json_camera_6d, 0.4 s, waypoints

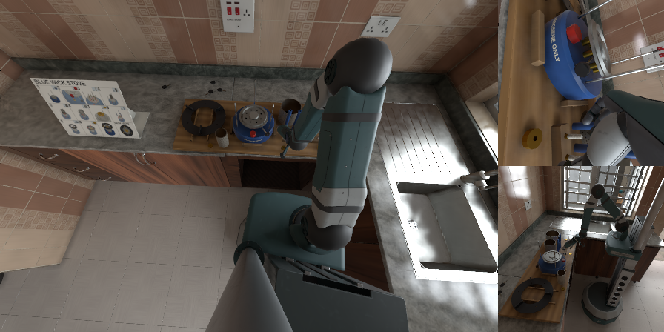R 199 -154 875, 39 11 91, -53 -79 32, 39, tips 15 5 123, 16 75 108, 7 43 74. Base. Head 12 67. Camera 831, 0 -39 -92
{"arm": {"position": [0.199, -0.154, 0.875], "rotation": [-0.752, 0.609, 0.250, -0.531, -0.786, 0.318], "gripper": 0.039, "thumb": [0.015, 0.005, 0.123], "index": [0.016, 0.075, 0.108], "middle": [0.007, 0.043, 0.074]}, "base": [0.000, 0.000, 0.000], "head": [0.205, 1.172]}

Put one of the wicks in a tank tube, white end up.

{"arm": {"position": [0.208, -0.181, 0.878], "rotation": [-0.634, 0.669, 0.389, -0.619, -0.740, 0.264], "gripper": 0.018, "thumb": [0.016, 0.023, 0.106], "index": [0.017, 0.064, 0.108], "middle": [0.007, 0.044, 0.073]}, "base": [0.000, 0.000, -0.001], "head": [0.205, 1.172]}
